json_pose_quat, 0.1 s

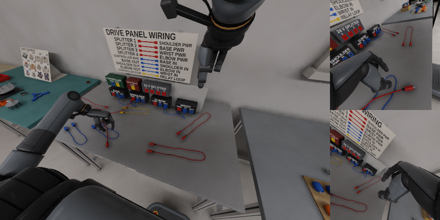R 436 29 443, 0 0 -100, 100 0 0, 16, tips 17 24 124, 26 69 125, 6 44 75, -13 40 67. L 373 471 80, -22 -24 -95, -76 66 1, 15, tips 17 -24 124, 25 -68 125, 6 -44 75, -13 -40 67. Base. Head 20 44. Camera 127 29 598, 67 25 -70, 35 -94 0
{"right": {"position": [0.436, 0.029, 0.443], "rotation": [0.000, -0.707, -0.707, 0.000], "gripper": 0.016, "thumb": [0.017, 0.024, 0.124], "index": [0.026, 0.069, 0.125], "middle": [0.006, 0.044, 0.075], "ring": [-0.013, 0.040, 0.067]}, "left": {"position": [0.373, 0.471, 0.080], "rotation": [0.153, 0.410, -0.897, 0.063], "gripper": 0.015, "thumb": [0.017, -0.024, 0.124], "index": [0.025, -0.068, 0.125], "middle": [0.006, -0.044, 0.075], "ring": [-0.013, -0.040, 0.067]}, "base": [0.000, 0.000, 0.000], "head": [0.355, 0.769]}

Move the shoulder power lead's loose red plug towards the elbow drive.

{"right": {"position": [0.437, 0.028, 0.443], "index": [0.025, 0.069, 0.125]}, "left": {"position": [0.361, 0.492, 0.069], "rotation": [0.162, 0.414, -0.894, 0.063], "ring": [-0.013, -0.040, 0.066]}}
